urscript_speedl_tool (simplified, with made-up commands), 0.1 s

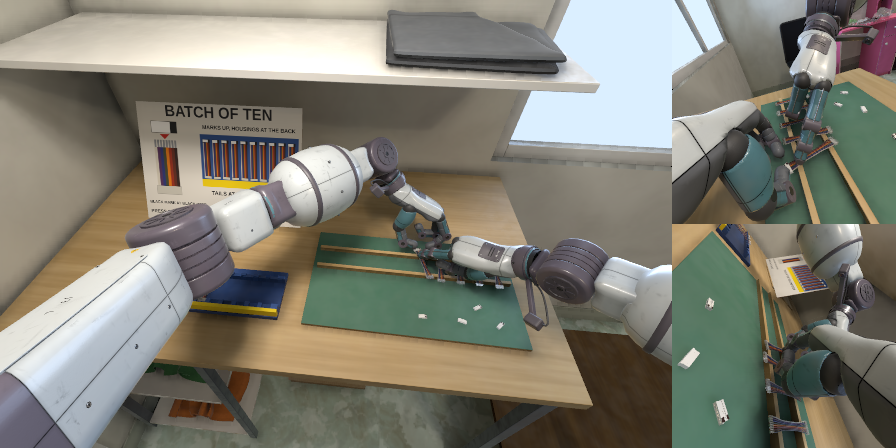R 281 614 462, 0 89 45, -83 -26 50, 0, tips 44 96 117, 41 137 150, 8 49 80. L 208 616 518, 4 94 -33, -100 5 3, 5, tips 25 -41 131, 26 -78 135, 9 -54 91. Base. Head 0 46. Camera 631, 0 71 70, 100 0 0

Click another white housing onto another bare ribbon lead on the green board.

right: speedl(in_tool([0.000, 0.000, 0.000, 0.00, 0.00, 0.00]), a=5)
right: rq_move(255)
right: set_thumb([0.000, 0.000, 0.000])
right: set_index([0.000, 0.000, 0.000])
right: set_middle([0.000, 0.000, 0.000])
left: speedl(in_tool([0.000, 0.000, 0.000, 0.00, 0.00, 0.00]), a=5)
left: rq_move(230)
left: set_thumb([0.000, 0.000, 0.000])
left: set_index([0.000, 0.000, 0.000])
left: set_middle([0.000, 0.000, 0.000])
set_base([0.000, 0.000, 0.00])
set_head([0.00, 0.00])
